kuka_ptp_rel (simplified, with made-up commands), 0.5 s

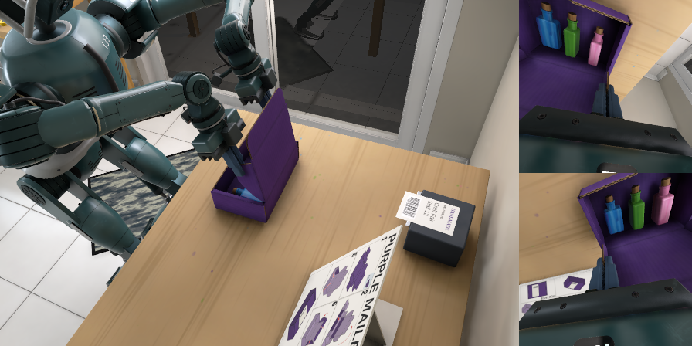R joints 124 24 -117 99 -83 68 78, 517 -88 156, 38 -3 -93, 11 99 1, 2. L joints 103 31 -91 101 -99 86 72, 521 101 155, 38 1 -92, -4 100 -1, 2. Torso joints 248. Base. Camera 854 -636 852, -31 59 -74, 92 38 -9

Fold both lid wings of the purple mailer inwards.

R: PTP_REL {A1 -0.63, A2 -7.94, A3 -13.12, A4 28.02, A5 -52.20, A6 8.59, A7 53.86}
R: GRIP(0.0)
L: PTP_REL {A1 -6.60, A2 4.78, A3 -14.88, A4 29.76, A5 -51.42, A6 1.29, A7 32.74}
L: GRIP(0.4)
